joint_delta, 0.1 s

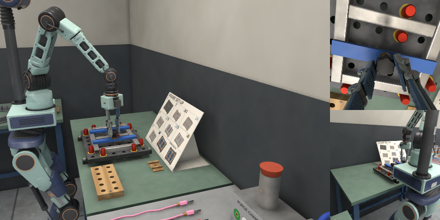R joints 65 30 38 121 -30 38 -124, 373 -219 923, 0 0 -100, 88 47 0, 35. Torso joints 390. Base. Camera 144 -1626 1454, 32 90 -29, 94 -34 -1

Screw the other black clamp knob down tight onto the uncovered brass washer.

R439483426500558482729465 B500500500
